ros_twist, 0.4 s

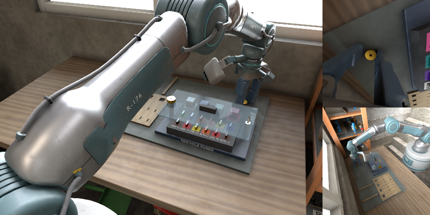R 735 -163 24, -6 5 -100, -79 61 8, 35. Base. Camera -29 -254 559, 71 37 -60, 44 -90 -4

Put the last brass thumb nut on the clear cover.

twist: {linear: {x: 0.000, y: 0.000, z: 0.000}, angular: {x: 0.00, y: 0.00, z: 0.00}}
gripper: {position: 0.000}
cmd_vel: {linear: {x: 0.000, y: 0.000}, angular: {z: 0.000}}
